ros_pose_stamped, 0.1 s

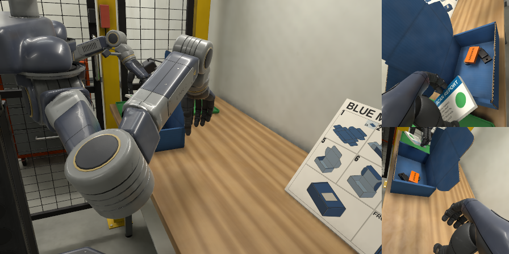R 397 -203 1024, 0 1 -100, 57 82 0, 46, tips 14 17 124, 21 78 125, 4 77 125, -13 77 122, -27 80 109. L 371 262 971, 1 2 -100, -67 74 1, 66, tips 15 -9 124, 24 -92 125, 6 -88 125, -10 -42 56, -22 -41 51. Base. Camera 113 -823 1321, 38 83 -40, 92 -39 6
right_pose: {position: {x: 0.3970, y: -0.2025, z: 1.0244}, orientation: {x: -0.297, y: -0.955, z: -0.002, w: 0.002}}
right_gripper: {position: 0.0457}
right_thumb: {thumb_x: 0.0145, thumb_y: 0.0166, thumb_z: 0.1243}
right_index: {index_x: 0.0213, index_y: 0.0775, index_z: 0.1252}
right_middle: {middle_x: 0.0040, middle_y: 0.0771, middle_z: 0.1255}
right_ring: {ring_x: -0.0128, ring_y: 0.0770, ring_z: 0.1220}
right_little: {little_x: -0.0273, little_y: 0.0798, little_z: 0.1091}
left_pose: {position: {x: 0.3708, y: 0.2621, z: 0.9710}, orientation: {x: -0.361, y: 0.932, z: 0.010, w: 0.009}}
left_gripper: {position: 0.0658}
left_thumb: {thumb_x: 0.0154, thumb_y: -0.0090, thumb_z: 0.1243}
left_index: {index_x: 0.0237, index_y: -0.0919, index_z: 0.1254}
left_middle: {middle_x: 0.0064, middle_y: -0.0877, middle_z: 0.1249}
left_ring: {ring_x: -0.0097, ring_y: -0.0423, ring_z: 0.0561}
left_little: {little_x: -0.0218, little_y: -0.0411, little_z: 0.0508}
base: {forward: 0.0000, left: 0.0000, turn_left: 0.000}

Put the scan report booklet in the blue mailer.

right_pose: {position: {x: 0.3968, y: -0.2026, z: 1.0244}, orientation: {x: -0.298, y: -0.955, z: -0.003, w: 0.002}}
right_thumb: {thumb_x: 0.0146, thumb_y: 0.0167, thumb_z: 0.1243}
right_index: {index_x: 0.0212, index_y: 0.0771, index_z: 0.1253}
right_middle: {middle_x: 0.0035, middle_y: 0.0775, middle_z: 0.1254}
right_little: {little_x: -0.0273, little_y: 0.0797, little_z: 0.1091}
left_pose: {position: {x: 0.3718, y: 0.2389, z: 0.9726}, orientation: {x: -0.433, y: 0.901, z: 0.021, w: 0.021}}
left_gripper: {position: 0.0513}
left_thumb: {thumb_x: 0.0161, thumb_y: -0.0223, thumb_z: 0.1233}
left_index: {index_x: 0.0233, index_y: -0.0837, index_z: 0.1257}
left_middle: {middle_x: 0.0061, middle_y: -0.0807, middle_z: 0.1240}
left_ring: {ring_x: -0.0099, ring_y: -0.0416, ring_z: 0.0562}
left_little: {little_x: -0.0212, little_y: -0.0408, little_z: 0.0511}
base: {forward: -0.0002, left: 0.0000, turn_left: 0.000}
